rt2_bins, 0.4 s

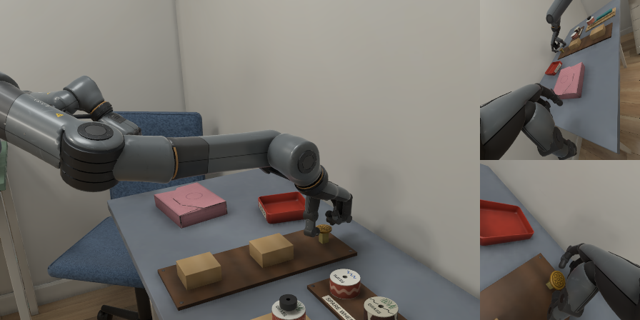R 634 -549 28, -1 -1 -100, 100 4 -1, 28, tips 17 16 108, 27 77 109, 6 44 75, -13 40 67. L 447 5 96, 9 0 -100, -56 82 -5, 49, tips 17 -2 123, 28 -92 125, 6 -44 75, -13 -40 67. Base. Camera -36 -1189 511, 55 77 -33, 80 -60 -6

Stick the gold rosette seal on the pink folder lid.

0 128 128 127 128 128 128 197 128 132 127 128 124 128 128 128 128 128 128 128 128 128 128 128 128 128 125 128 128 128 128 128 128 128 128 128 128 128 128 128 128 128
